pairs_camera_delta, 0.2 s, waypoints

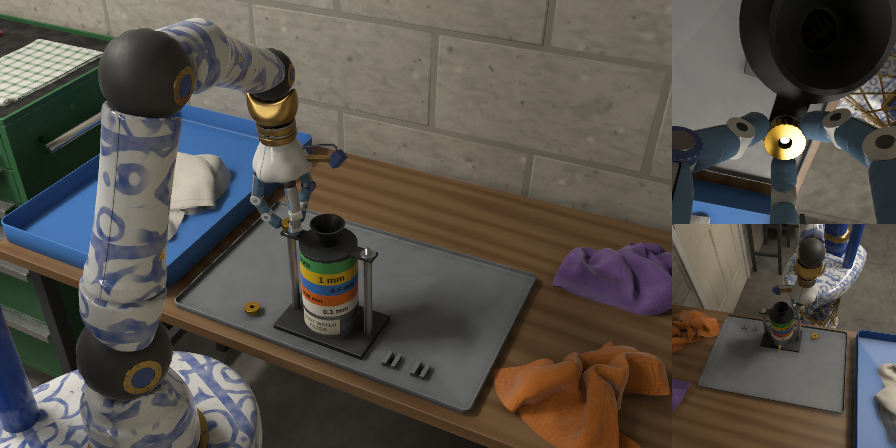R -74 -6 1236, 9 83 55, -66 46 -59, 25, tips 0 -19 147, 18 10 147, -18 10 147. Base. Camera 912, -3 -81 -58

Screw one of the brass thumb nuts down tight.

position x=+0 y=+0 z=+0 rotation rx=+1.7 ry=+13.9 rz=+8.9 grip=-14 thumb thumb_x=+0 thumb_y=+4 thumb_z=-2 index index_x=-5 index_y=-3 index_z=-3 middle middle_x=+4 middle_y=-2 middle_z=-2 | base forward=+0 left=+0 turn_left=+0.0
